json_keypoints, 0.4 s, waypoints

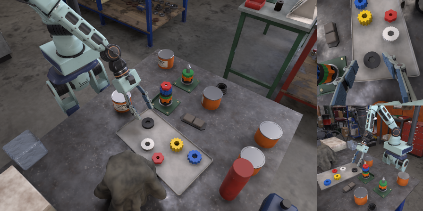R 573 12 87, 55 5 -84, 9 -100 0, 68. Base. Camera 1063 -385 851, -46 46 -76, 71 70 -1
{"arm": {"points": [507.4, 6.2, 187.5, 568.9, 55.9, 87.2, 576.9, -31.3, 87.1]}, "base": [0.0, 0.0, 0.000]}

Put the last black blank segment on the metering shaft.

{"arm": {"points": [524.0, 7.3, 153.8, 585.2, 57.2, 53.4, 593.7, -29.9, 53.4]}, "base": [-0.1, -0.1, 0.000]}
